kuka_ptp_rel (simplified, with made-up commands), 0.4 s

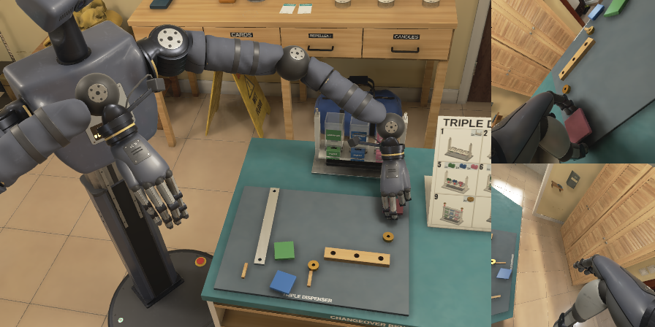R joints 112 30 -79 112 -101 98 -100, 484 -58 445, 0 0 -100, 100 0 0, 96, tips 15 -12 123, 21 106 124, 4 106 125, -13 107 122, -28 104 102. L joints 61 56 -87 41 140 -48 -100, 587 522 26, 17 13 -98, -59 80 0, 63, tips 15 -8 124, 23 -86 125, 6 -86 125, -10 -40 66, -22 -39 60. Torso joints 835. Base. Camera 1115 -274 1123, -60 39 -70, 63 77 -12

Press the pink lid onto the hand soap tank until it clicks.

R: PTP_REL {A1 -0.02, A2 0.02, A3 -0.01, A4 -0.04, A5 -0.02, A6 -0.03, A7 -0.05}
L: PTP_REL {A1 0.01, A2 -0.05, A3 0.01, A4 -0.07, A5 -0.03, A6 -0.02, A7 0.01}
L: GRIP(40.7)
L: SET_thumb({thumb_x -0.1, thumb_y -12.8, thumb_z 0.1})
L: SET_index({index_x 0.0, index_y 12.2, index_z 0.0})
L: SET_middle({middle_x 0.0, middle_y 11.7, middle_z 0.1})
